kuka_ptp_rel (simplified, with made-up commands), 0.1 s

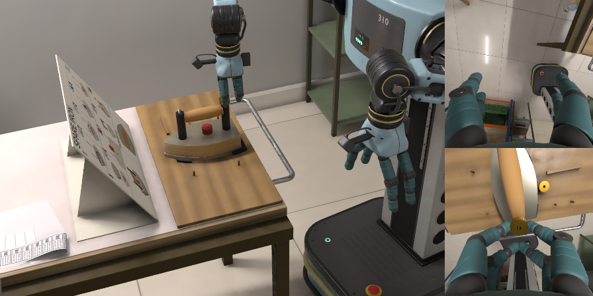R joints 98 48 -95 113 -85 89 -7, 433 -160 150, 0 0 -100, -33 -94 0, 19, tips 18 -17 131, 19 18 131, -19 5 127, -19 -6 127. L joints 149 76 -130 102 106 -105 113, 412 410 278, 0 0 -100, 0 -100 0, 112, tips 19 66 131, 19 -66 131, -19 -66 131, -19 66 131. Torso joints 581. Base. Camera 1033 1129 1057, -32 -73 -60, -90 44 -6

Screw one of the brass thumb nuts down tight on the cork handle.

R: PTP_REL {A1 0.20, A2 -0.90, A3 -0.26, A4 -0.75, A5 -0.20, A6 0.28, A7 8.63}
R: GRIP(4.1)
